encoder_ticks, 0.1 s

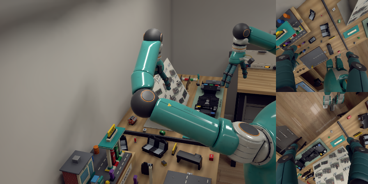R joints 110 67 -47 111 114 -114 -13, 404 -173 1113, 1 0 -100, 0 100 0, 126, tips 0 -75 146, 12 74 147, -12 74 147. L joints 121 71 -62 88 -71 115 -40, 490 246 1155, 0 0 -100, 0 -100 0, 126, tips 0 75 145, 12 -74 147, -12 -74 147. Torso joints 428. Base. Camera -330 872 1688, 74 -49 -46, -57 -82 -6
3298,2810,1516,3316,3342,754,1902,126,0,-75,146,12,74,147,-12,74,147,3423,2857,1339,3045,1245,3355,1595,126,0,75,145,12,-74,147,-12,-74,147,428,0,0,2048

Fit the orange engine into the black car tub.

3298,2810,1516,3315,3342,753,1900,126,0,-75,146,12,74,147,-12,74,147,3423,2856,1339,3043,1244,3355,1594,126,0,75,145,12,-74,147,-12,-74,147,428,45,-33,2028
